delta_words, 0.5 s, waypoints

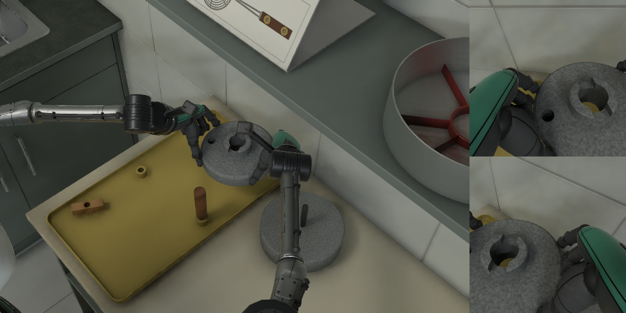R 49 994 801, -42 87 24, 49 0 87, 64, tips 4 -4 124, 10 105 123, 7 45 63, -10 43 56, -22 42 51. L -56 997 851, 46 87 -15, -29 -1 -96, 60, tips 1 2 123, 10 -102 124, 7 -45 63, -10 -43 56, -22 -42 51. Base. Camera 1100, -1 77 63, 100 1 0

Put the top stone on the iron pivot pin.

R right 74 up 72 near 115 tipaway 1 cw 8 close 15t511518503i505475505m500500500r500500500l501499500 L right 109 up 75 near 118 cw 13 tipright 1 close 15t514484504i505522504m500500500r500500500l500500500 B500500500
